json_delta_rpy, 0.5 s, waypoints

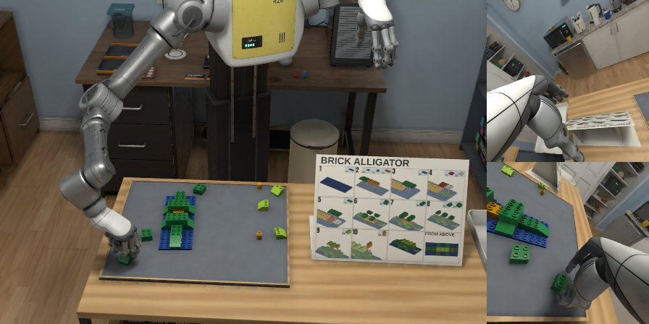R 535 -580 44, 0 0 -100, 70 71 0, 25, tips 14 22 134, 17 79 135, 7 47 80, -11 43 71. L 578 96 552, 0 0 -100, -100 0 0, 104, tips 9 10 133, 25 -112 135, 6 -113 135, -11 -113 131. Base. Camera 1781 -711 1222, -76 29 -58, 36 93 1

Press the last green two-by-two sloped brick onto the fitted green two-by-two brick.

{"right": {"position": {"x": -0.3, "y": 0.6, "z": -13.1}, "rotation": {"roll": -0.1, "pitch": -0.1, "yaw": 0.0}, "thumb": {"thumb_x": 0.4, "thumb_y": -0.3, "thumb_z": 0.0}, "index": {"index_x": -0.1, "index_y": -0.5, "index_z": 0.0}, "middle": {"middle_x": 0.0, "middle_y": 0.1, "middle_z": -0.8}, "ring": {"ring_x": 0.0, "ring_y": 0.0, "ring_z": -0.5}}, "left": {"position": {"x": -0.2, "y": 0.0, "z": 0.0}, "rotation": {"roll": -0.1, "pitch": 0.0, "yaw": 0.0}}}
